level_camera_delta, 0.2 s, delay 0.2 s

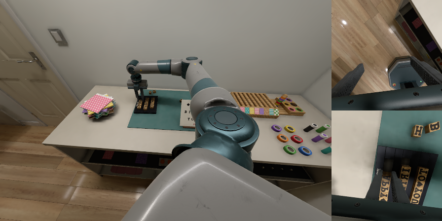R -190 557 650, 0 100 1, 100 0 -2, 23. L -555 329 39, 0 100 0, 57 0 82, 128. Base. Head -55 46. Camera 591, 0 72 70, 100 0 0

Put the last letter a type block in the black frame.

R500501499500499500515 L500500500500500500500 B500500500
